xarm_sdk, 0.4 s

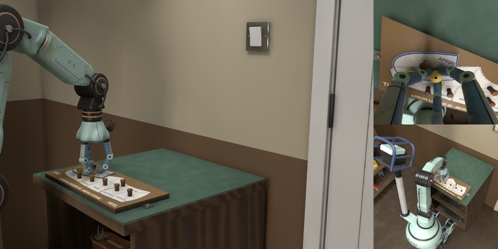R 349 85 32, 0 0 -100, -17 -98 0, 21, tips 0 -18 146, 17 5 146, -15 14 146. Base. Camera -320 -1043 414, 67 72 -19, 73 -68 0
arm.set_servo_cartesian([348.7, 85.1, 31.8, -180.0, 0.2, -10.0])
arm.set_gripper_position(128)
arm.move_thumb(0.0, -18.1, 145.7)
arm.move_index(17.0, 5.4, 146.0)
arm.move_middle(-14.9, 13.6, 146.5)
base.move(0.0, 0.0, 0.0)

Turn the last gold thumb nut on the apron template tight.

arm.set_servo_cartesian([348.7, 85.1, 31.8, -180.0, 0.2, -10.1])
arm.set_gripper_position(264)
arm.move_thumb(0.0, -32.9, 146.0)
arm.move_index(25.9, 15.1, 145.9)
arm.move_middle(-24.3, 14.5, 146.3)
base.move(0.1, 0.0, 0.0)
